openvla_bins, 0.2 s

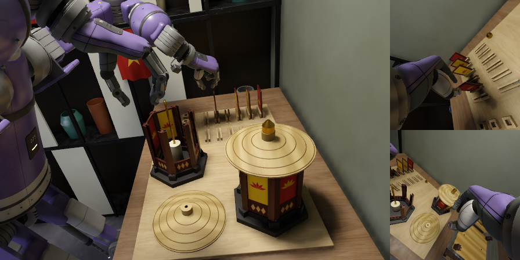R -97 -60 472, 14 83 54, 97 -22 7, 34, tips 15 22 124, 21 72 125, 4 71 125, -12 72 122. L 45 -154 948, 7 58 81, -98 19 -5, 7, tips 15 -31 124, 16 -62 125, 6 -44 74, -10 -40 66. Base. Camera 564, -15 -83 -54

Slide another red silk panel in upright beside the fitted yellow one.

128 128 128 128 128 128 92 128 128 128 128 128 128 128 128 128 128 128 128 139 132 150 133 142 139 19 128 128 128 128 128 128 128 128 128 128 128 128 128 128 128
